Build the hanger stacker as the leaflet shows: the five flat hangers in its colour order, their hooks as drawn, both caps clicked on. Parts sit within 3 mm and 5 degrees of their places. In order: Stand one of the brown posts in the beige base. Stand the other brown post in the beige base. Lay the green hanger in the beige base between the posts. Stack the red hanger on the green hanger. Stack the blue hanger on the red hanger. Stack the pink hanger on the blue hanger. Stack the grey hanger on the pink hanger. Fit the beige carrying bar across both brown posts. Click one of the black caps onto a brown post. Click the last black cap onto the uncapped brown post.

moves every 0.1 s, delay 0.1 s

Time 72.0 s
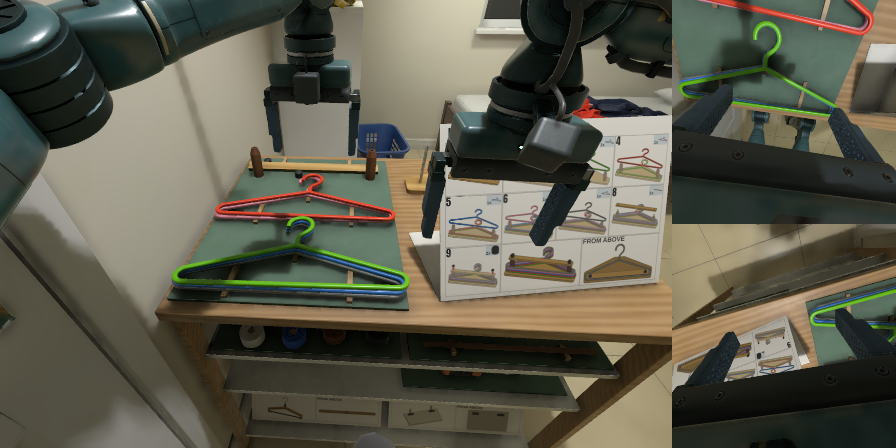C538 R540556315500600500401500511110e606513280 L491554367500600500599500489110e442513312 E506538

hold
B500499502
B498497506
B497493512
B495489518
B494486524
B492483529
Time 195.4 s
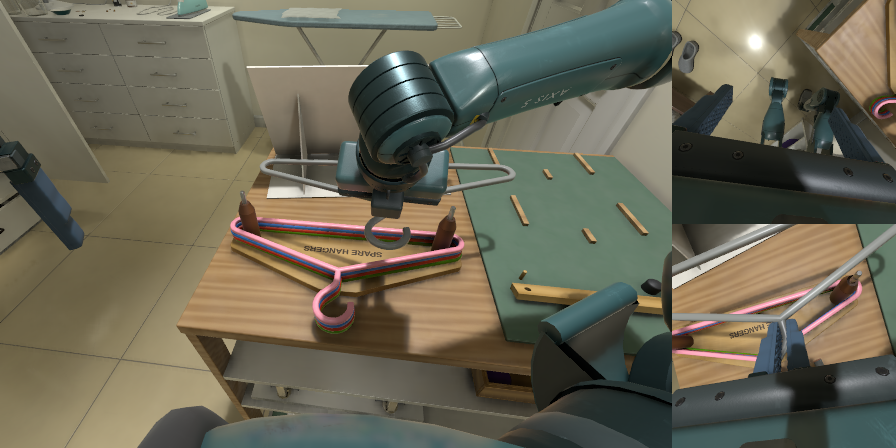C543 R514569331511584554598500481008e580512322 L426552292500600500592500540110e378508236 E476543

R465502478
R479501487
R492501495
hold
hold
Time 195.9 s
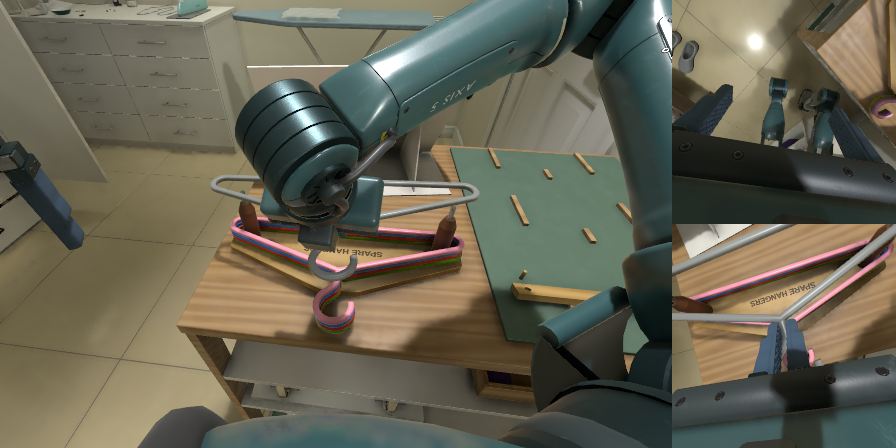C543 R499570322510584553598500481008e559507327 L426552292500600500592500540110e378508236 E476543

hold
R500499500
R500503500501501500500
R500512501502503499500
R501523501502504499500
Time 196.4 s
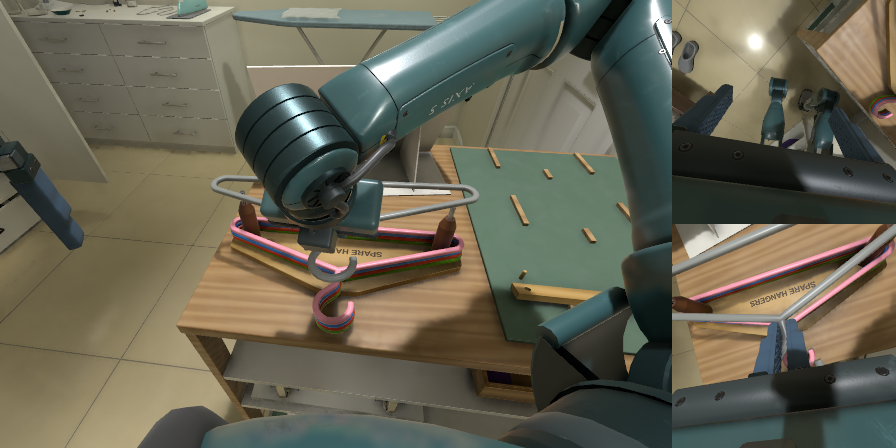C543 R499571322511584554598500480008e558508327 L426552292500600500592500540110e378508236 E476543

R500533501502503499500
R500538501e485516507
R500535500
R500528500
R501522500
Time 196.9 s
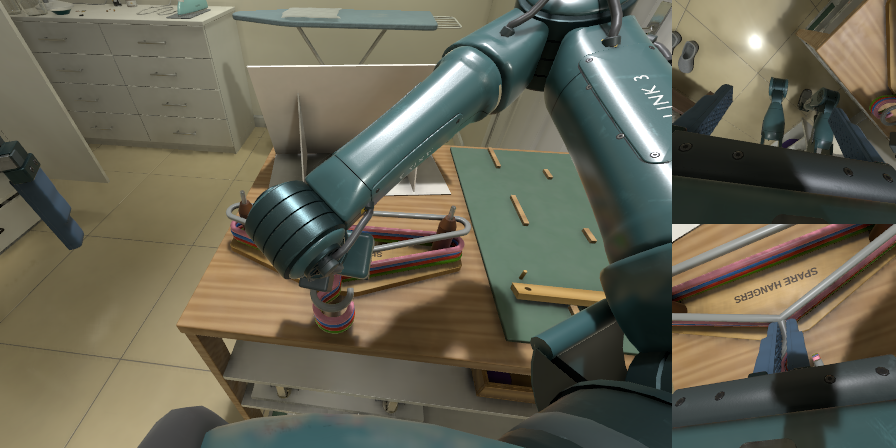C543 R499588322514582555597499476008e551515330 L426552292500600500592500540110e378508236 E476543

R500515500
hold
R500502499
hold
hold
R501499500
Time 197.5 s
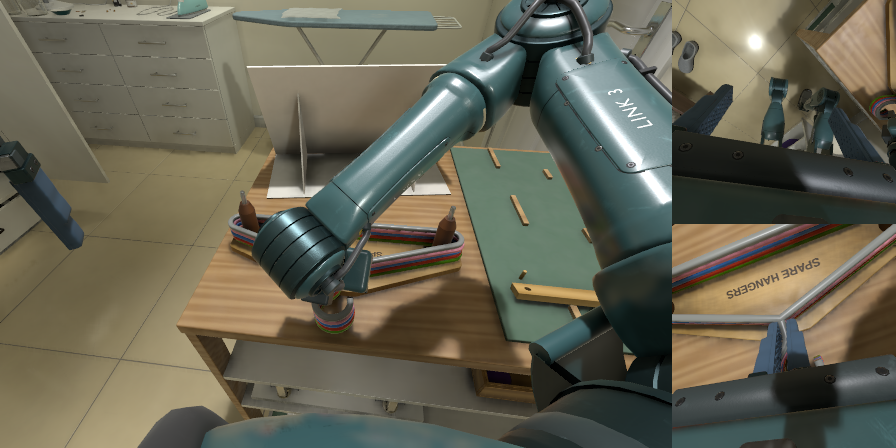C543 R499593322514582555597499476008e549519332 L426552292500600500592500540110e378508236 E476543

R501497500
hold
R501499500
R501501500
R500503500
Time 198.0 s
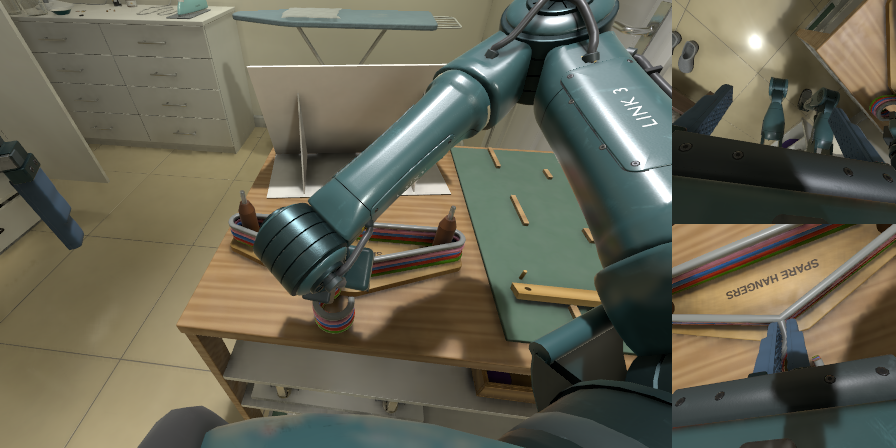C543 R500593322514583555597499476008e550519331 L426552292500600500592500540110e378508236 E476543

hold
hold
hold
hold
R500501500500500500514
hold
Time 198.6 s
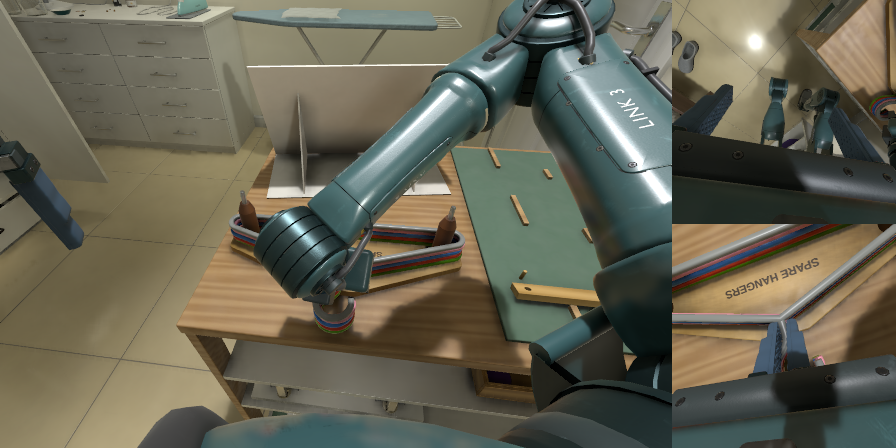C543 R499593322514582555597499477008e549519332 L426552292500600500592500540110e378508236 E476543

hold
hold
hold
hold
R500501500497499501500
R500503500491498502500
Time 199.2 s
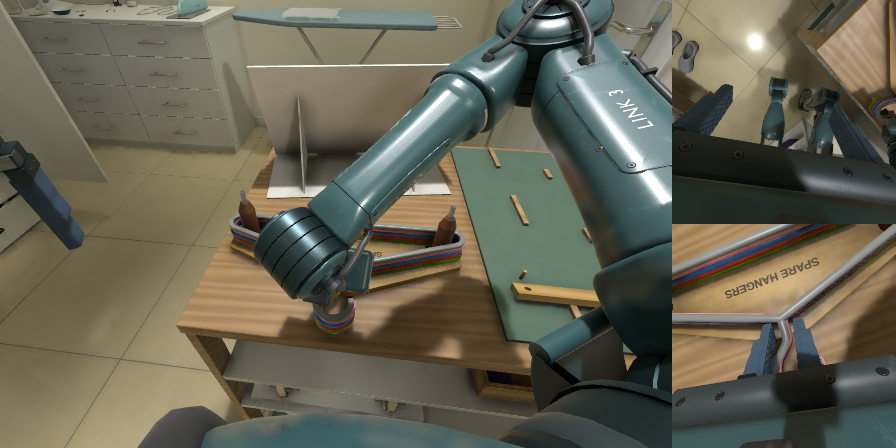C543 R499594322514582555597499477022e549519332 L426552292500600500592500540110e378508236 E476543

R500504501487497503500
R500504501486496504500
R500503500489497503500
hold
hold
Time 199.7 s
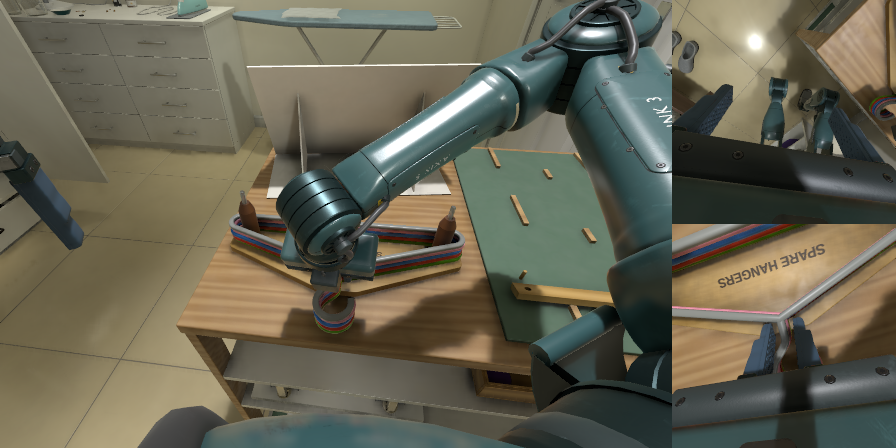C543 R499595322507592538598500482022e561522331 L426552292500600500592500540110e378508236 E476543

hold
R500500500500500500478
hold
hold
hold
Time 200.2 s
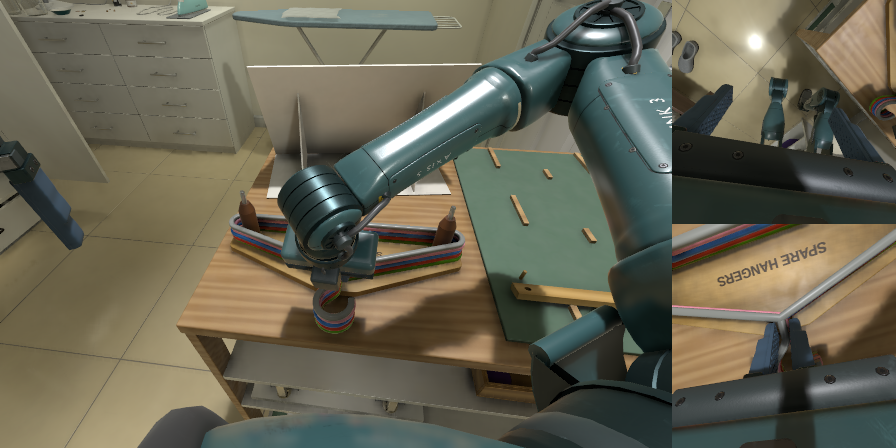C543 R499595322507593537598500482010e562522331 L426552292500600500592500540110e378508236 E476543

hold
hold
hold
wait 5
R501501500
hold
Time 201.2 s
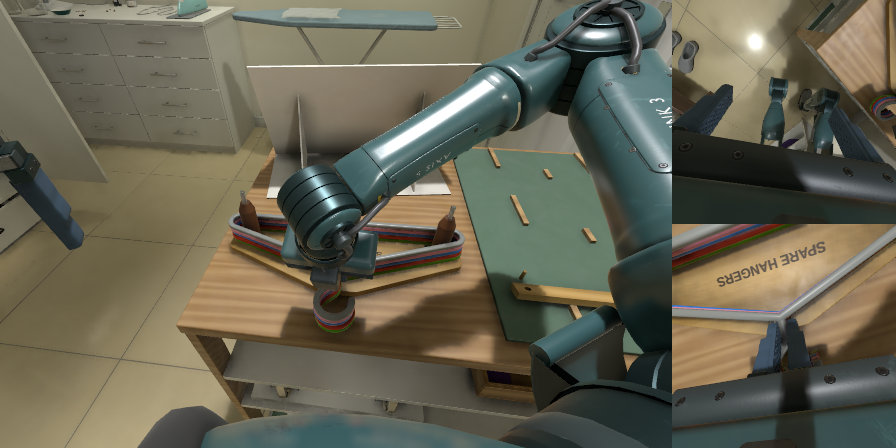C543 R499595322507593537598500481009e561522331 L426552292500600500592500540110e378508236 E476543

hold
hold
R500501500500499500513
hold
hold
R500500500500500500500
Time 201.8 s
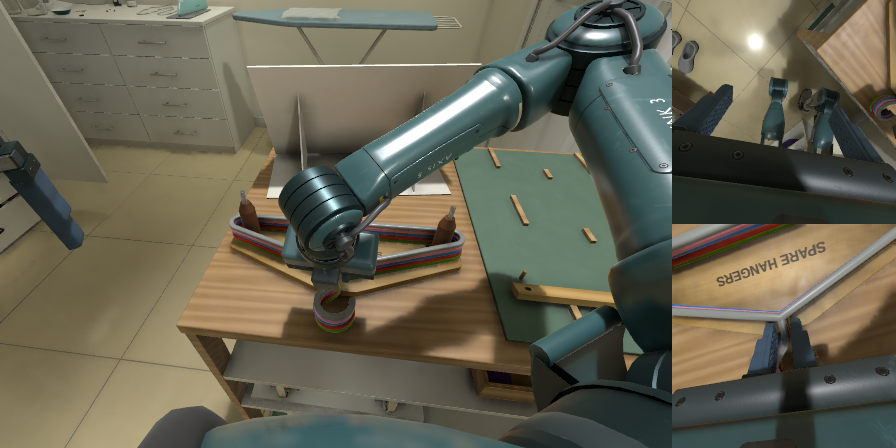C543 R500595322507593537598500482021e562522331 L426552292500600500592500540110e378508236 E476543

R500494500
R500484500
R500479503499495499508e509486495
R500480509497486498500
R501485514495480497500
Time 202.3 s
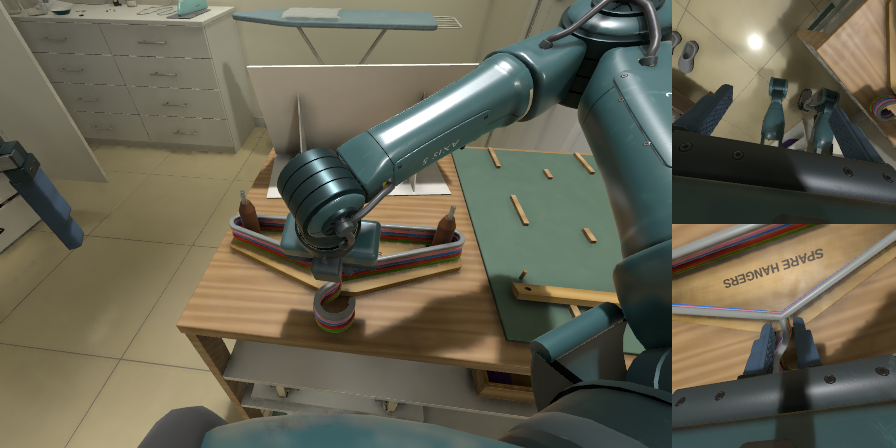C543 R500590323506593537599499485022e564519330 L426552292500600500592500540110e378508236 E476543

R501493515494477496500
R501499515495475496500
R501501515495475497500
R501501515495476497500
R501500515495475496500
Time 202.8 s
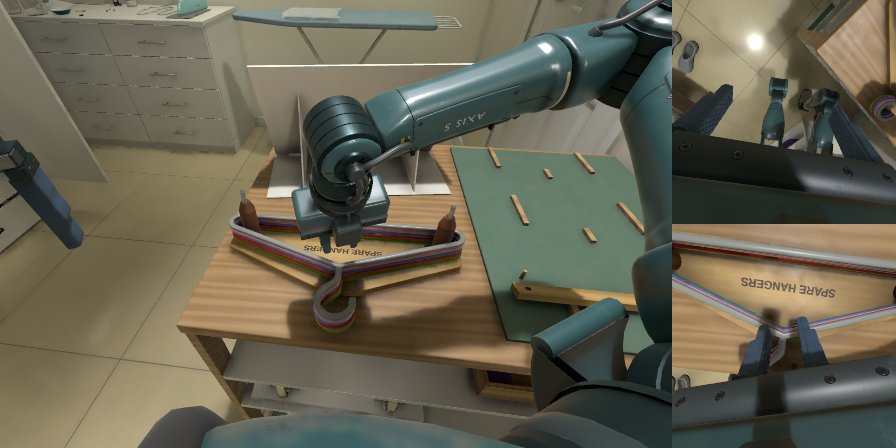C543 R500586330498596529596494527030e574519327 L426551292500600500592500540110e378508236 E476543

R502500515495475496500e508501497
R502501515495475496500
R502501514495475496500
R502500514494476496500
R502500515494476496500
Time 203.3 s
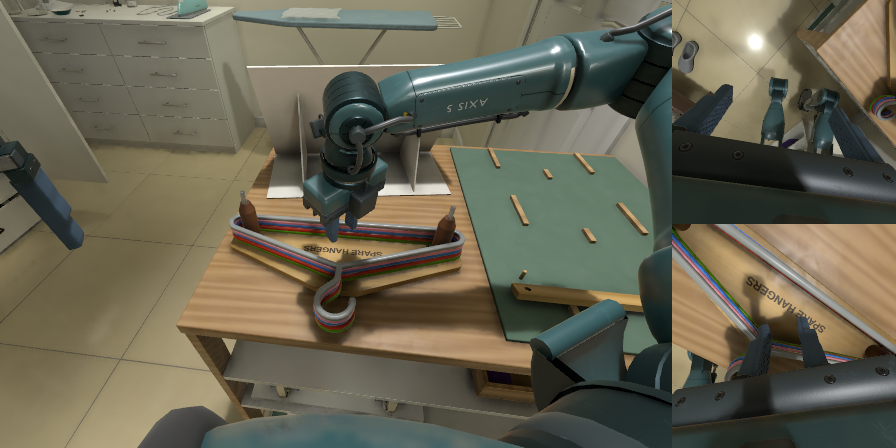C543 R501587338495598518573492567030e578522326 L426552292500600500592500540110e378508236 E476543

R502501515495475496500
R503501514495475497500
R503500514495475497500
R503500514495476496500
R502500514495477496500
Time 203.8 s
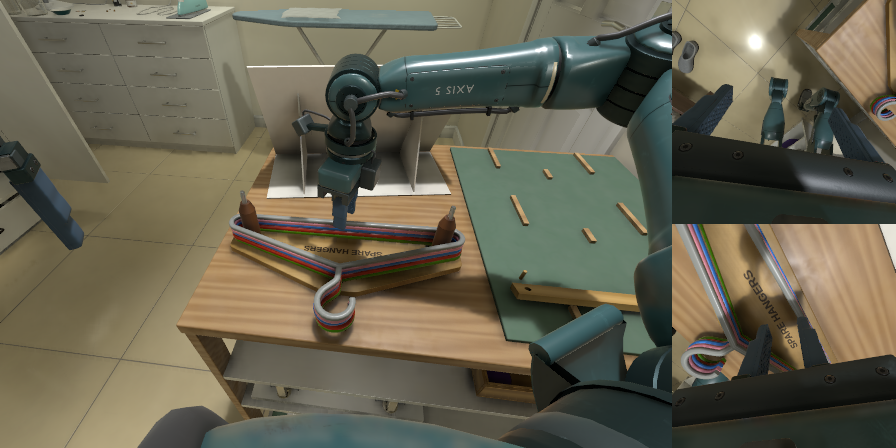C543 R502587346496600505536496593030e578524327 L426552292500600500592500540110e378508236 E476543

R502500511497483497500
R501500505499492499500
R500500501500498500500
hold
R500500500500500500500
hold
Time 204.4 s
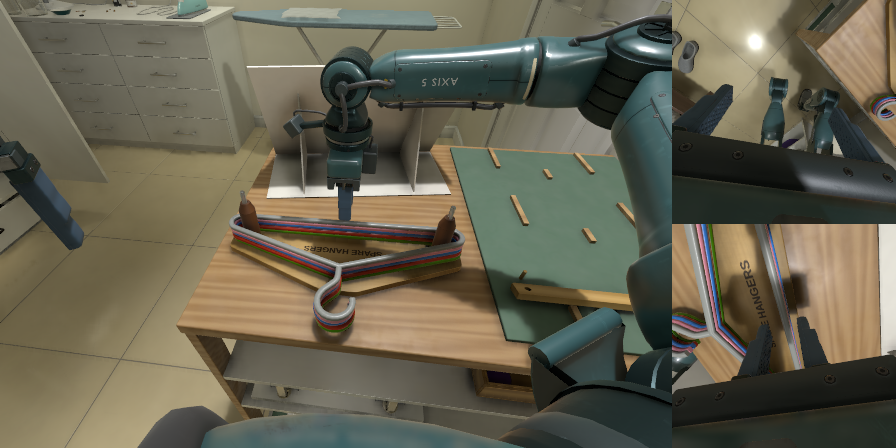C543 R503587351500600500512500599030e575525329 L426552292500600500592500540110e378508236 E476543

R500505500e499498500
R500515500
R500523500
R501526500
R500525500
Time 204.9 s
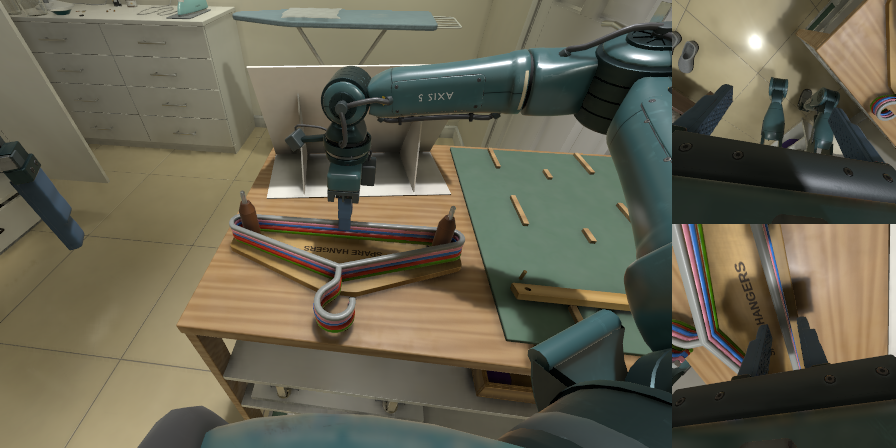C543 R503594351500600500512500599030e574526329 L426552292500600500592500540110e378508236 E476543

R500523500
R500517500
hold
R500501500
hold
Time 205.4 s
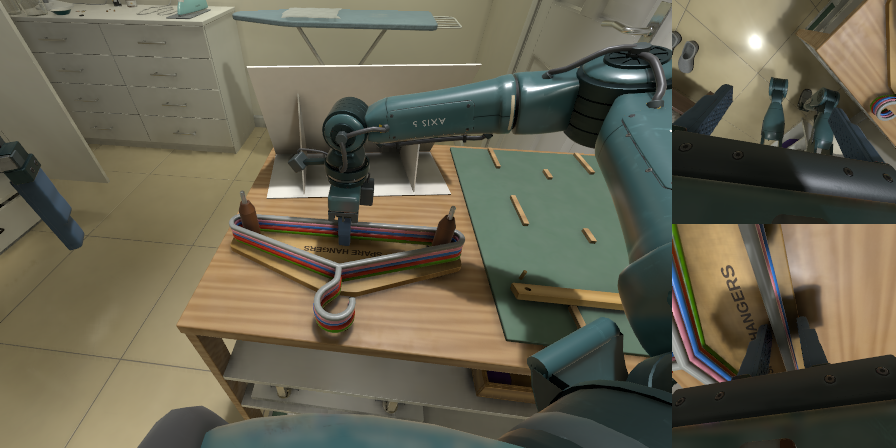C543 R503602351500600500512500599030e574531330 L426552292500600500592500540110e378508236 E476543

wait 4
R500499500
hold
hold
hold
R500500500500500500470
hold
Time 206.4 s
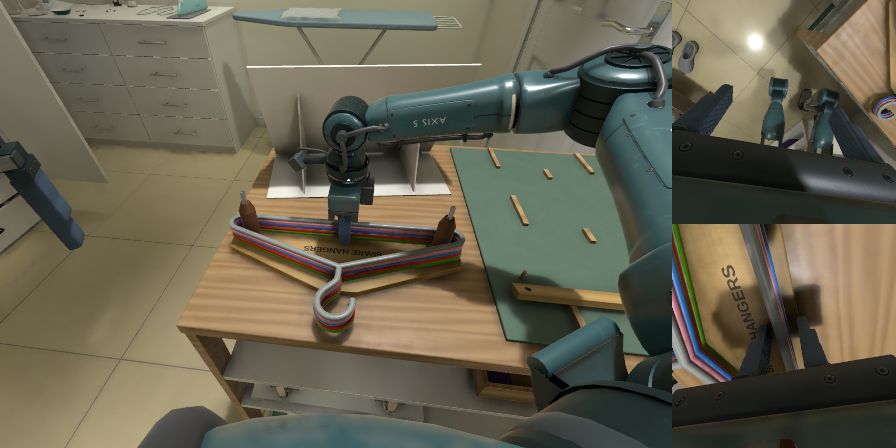C543 R503602351500600500512500599030e574531330 L426552292500600500592500540110e378508236 E476543

hold
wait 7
R500500500500500500522
hold
hold
hold
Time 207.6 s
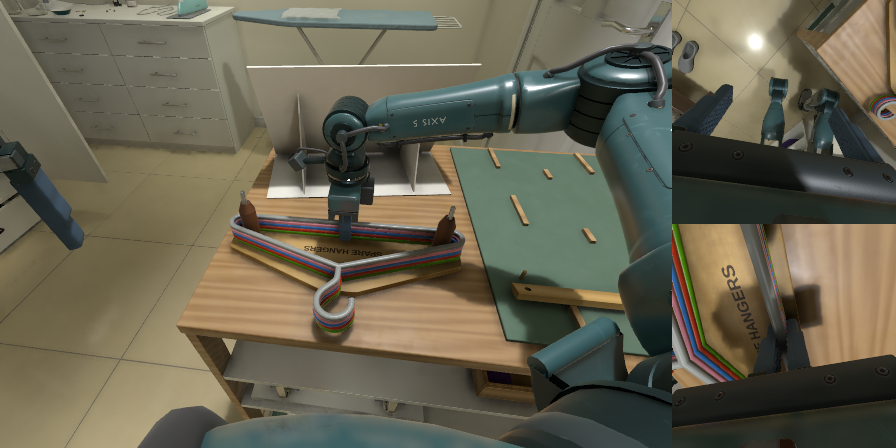C543 R503602351500600500512500599008e574531330 L426552292500600500592500540110e378508236 E476543

hold
hold
hold
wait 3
R500499500 L500499500
R500495500e499493500 L500495500e500495500
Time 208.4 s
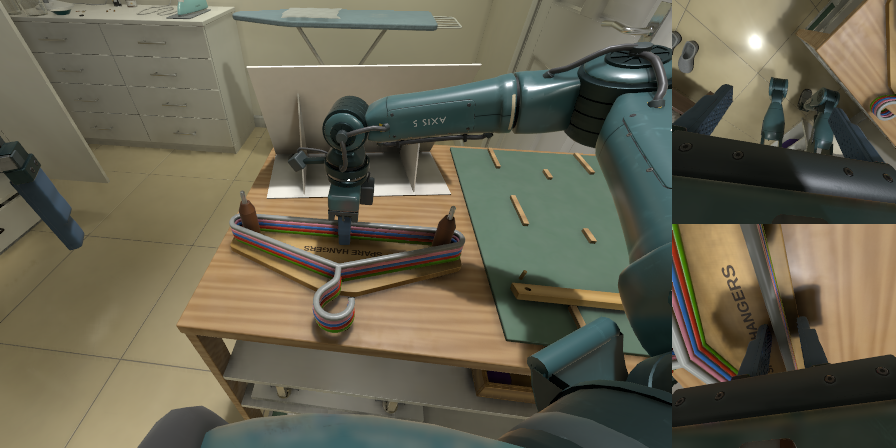C543 R503602351500600500512500599030e574531330 L426552292500600500592500540110e378508236 E476543

R500490500e499487500 L500489500e500489500
R500485500e499483500 L500484500e500484500
R500480500e499481500 L500480500e500481500
R500475500e500478500 L500476500e501478500
R500474500e500478500 L500475500e501478500
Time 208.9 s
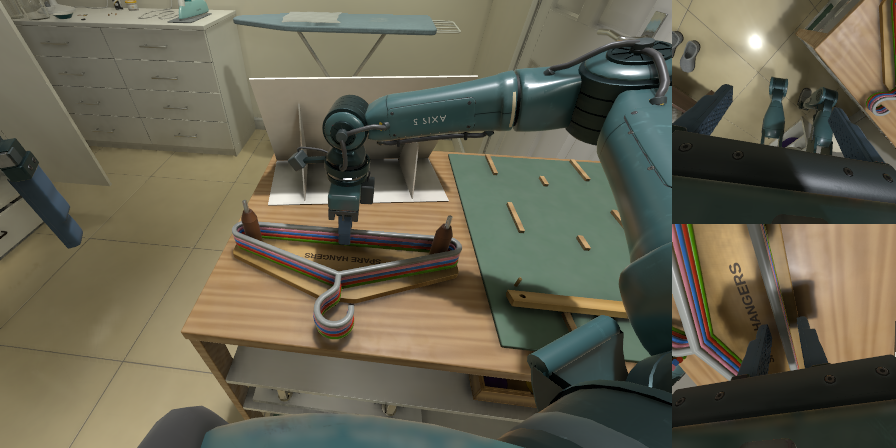C543 R503601351500600500512500599030e574530330 L426551292500600500592500540110e378508236 E476543

R500478500e500480500 L500478500e500479500
R500480500e499480500 L500480500e500479500
R500480500e499479500 L500480500e500480500
R500481500e499480500 L500481500e500481500
R500482500e500482500 L500481500e500481500
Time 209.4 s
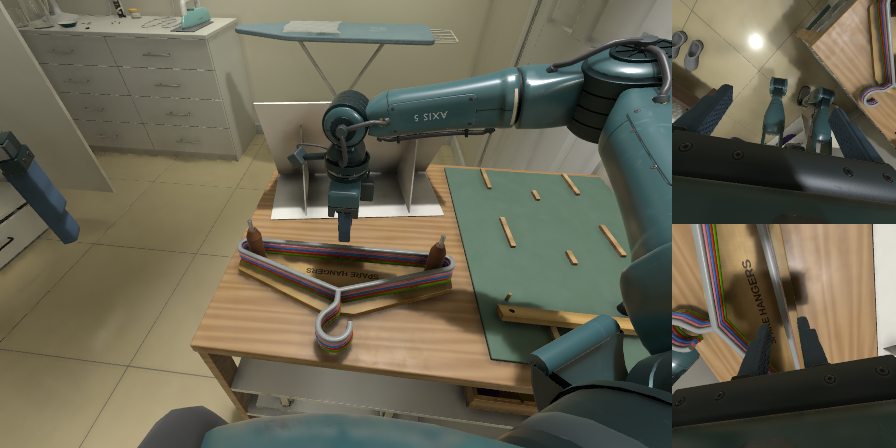C543 R503600351500600500512500599030e574529330 L426550293500600500592500540110e378507236 E476543

R500482500e500482500 L500482500e500481500
R500482500e500481500 L500482500e499481500
R500478500e500479500 L500479500e500479500
R500479500e500479500 L500479500e500480500
R500481500e500481500 L500481500e500481500
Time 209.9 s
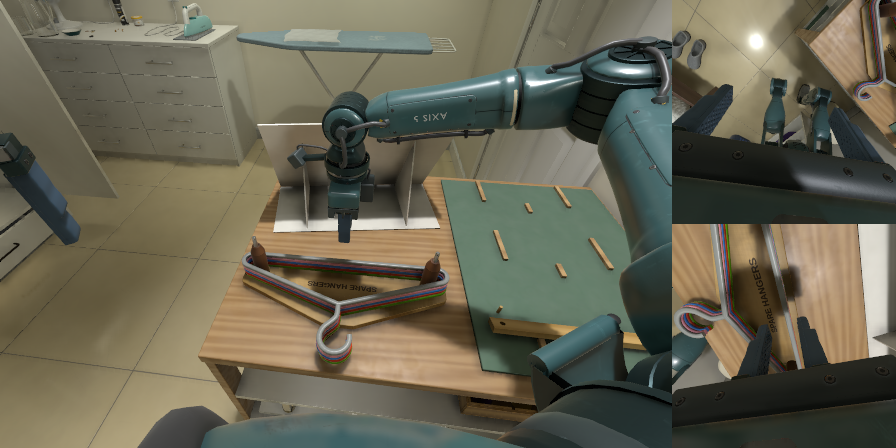C543 R503600351500600500512500599030e574529330 L426550293500600500592500540110e378507236 E476543

R500482500e500481500 L500482500e500481500
R500481500e500481500 L500481500e500481500
R500481500e500481500 L500481499e500481500
R500480500e500481500 L500480500e500481500
R500482500e500481500 L500482500e500481500
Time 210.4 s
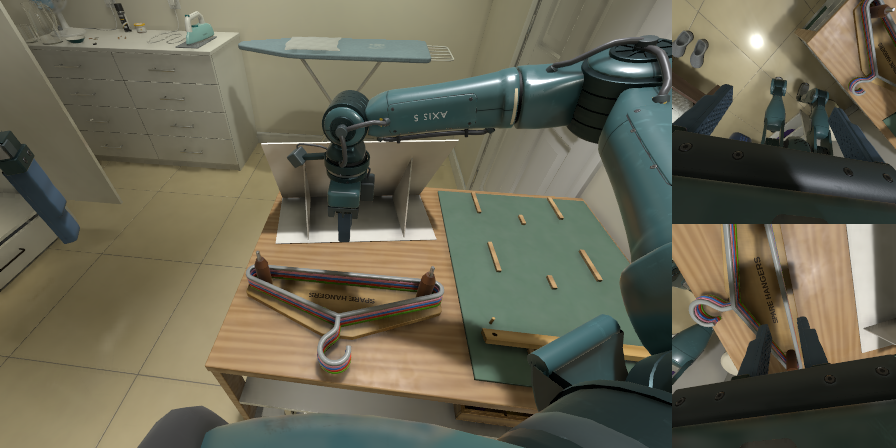C543 R503600351500600500512500599030e574529330 L426550292500600500592500540110e378507236 E476543

R500481500e500481500 L500481500e500481500
R500481500e500481500 L500481500e500481500
R500484500e499482500 L500484500e499482500
R500489500e499484501 L500489500e499484500
R500494500 L500494500e499491500
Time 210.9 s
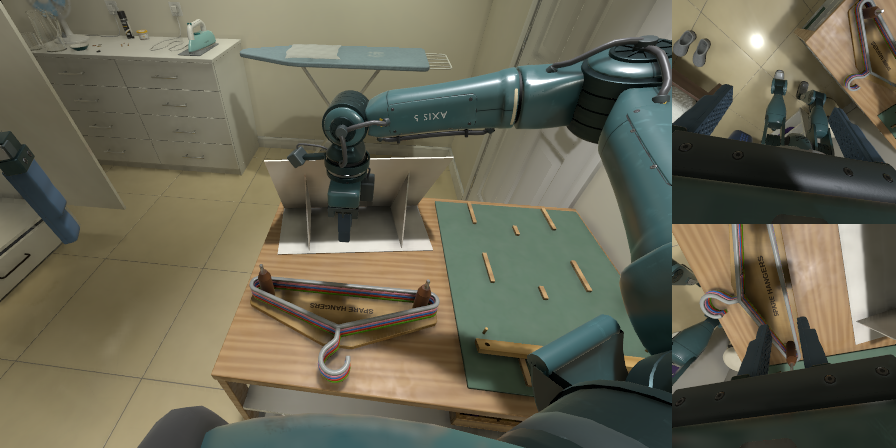C543 R503600351500600500512500599030e574529330 L426550292500600500592500540110e378507236 E476543

R500498500
hold
hold
hold
R502500499500500500504
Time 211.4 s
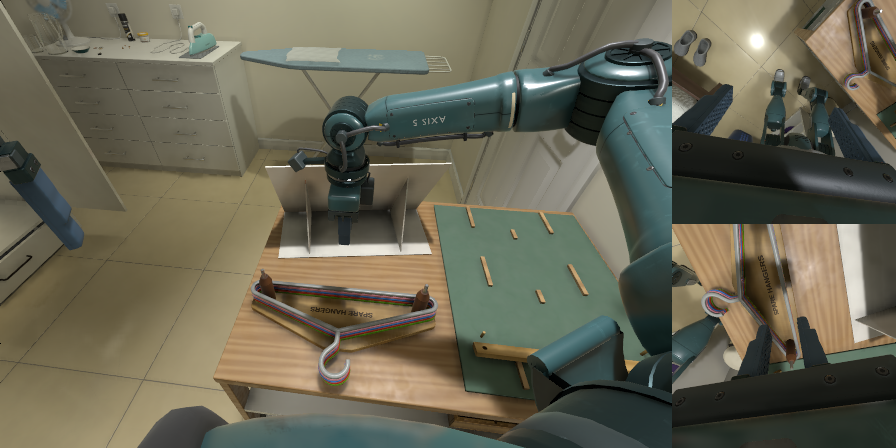C543 R503602351500600500512500599030e574530330 L426552292500600500592500540110e378508236 E476543

R513503496499500500500
R526507493497500500500
R539511489496500500500
R547513487496500501500 L500500500
R551513486495500501500
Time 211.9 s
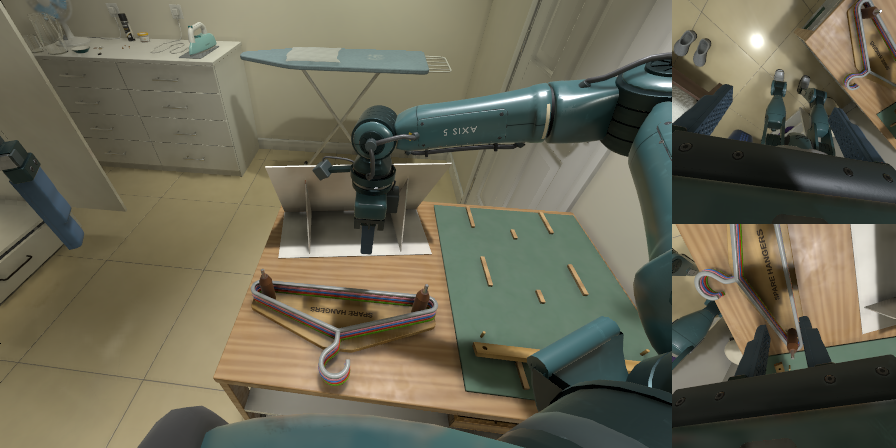C543 R515605347499600496512504599034e583532326 L426552292500600500592500540110e378508236 E476543

R551513486495500500500
R549515485495500500500
R548516485495500500500
R549518485495500500500
R548519484495500500500
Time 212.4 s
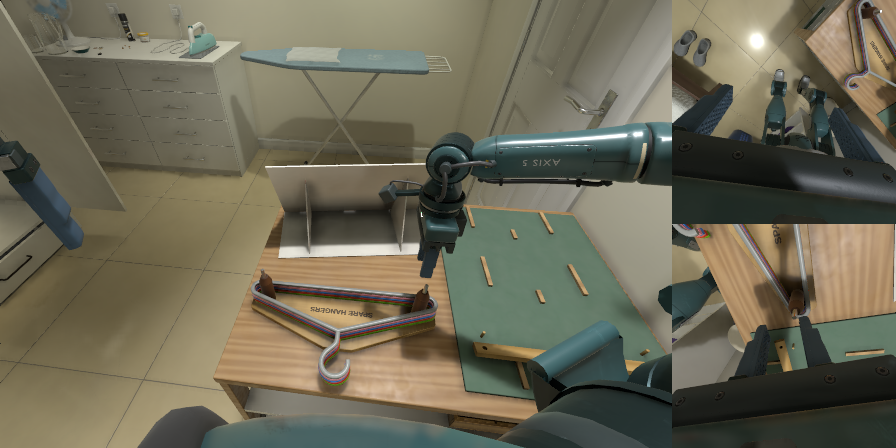C543 R542613340498599487512513598034e604537312 L426552292500600500592500540110e378508236 E476543

R547521484495500500500
R546523484495500500500
R544525483495500500500
R543526483495500501500
R543527483495500501500
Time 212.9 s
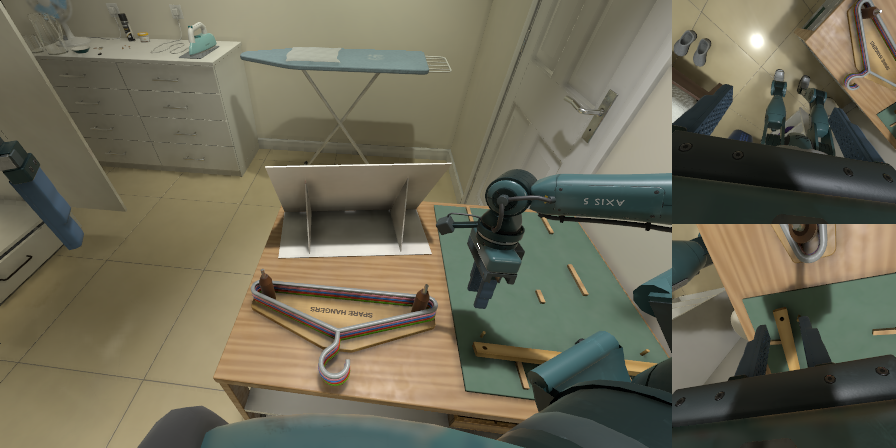C543 R567626331497598478511522597034e617541296 L426552292500600500592500540110e378508236 E476543

R542526483495500500500
R536522485496500500500
R527517489497500500500
R515510494
R505503498
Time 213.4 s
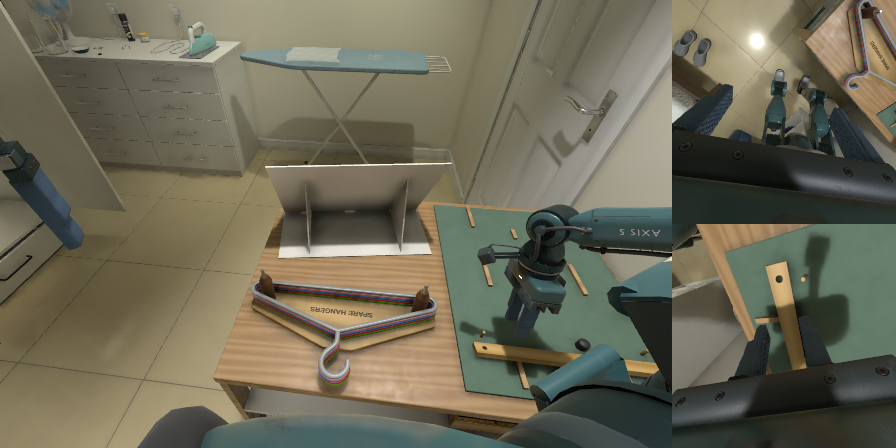C543 R586638324496596471511529595034e621542288 L426552292500600500592500540110e378508236 E476543

hold
hold
hold
hold
R499512498
R499523495
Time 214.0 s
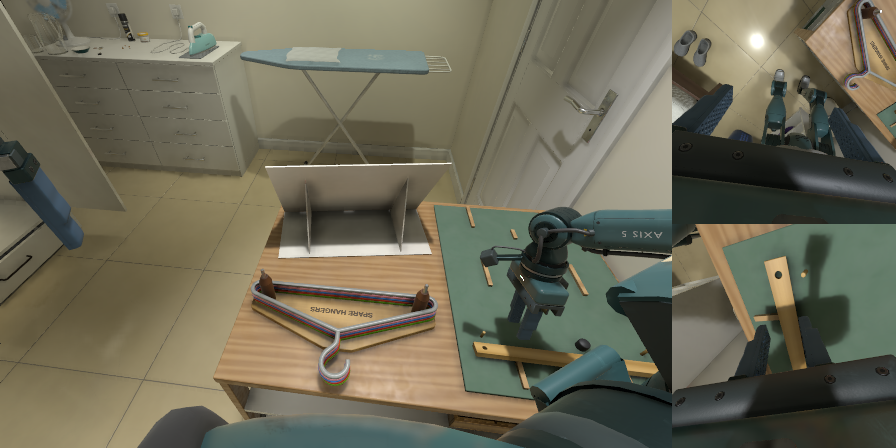C543 R586638324497596471511529595034e621542287 L426552292500600500592500540110e378508236 E476543

R499528493499501500500
R499527493
R500523494
R500517495
R500509497
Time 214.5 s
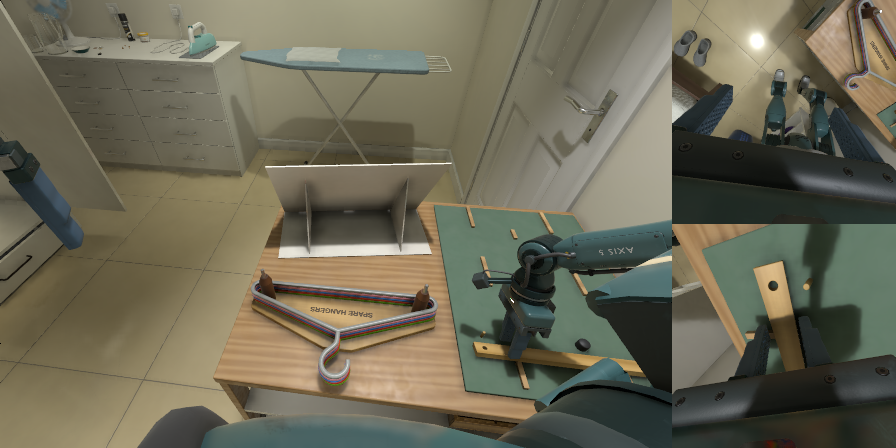C543 R585652320496595470512530594034e617544295 L426552292500600500592500540110e378508236 E476543

hold
hold
R500501500
R500502500501500500465
R500502499
hold
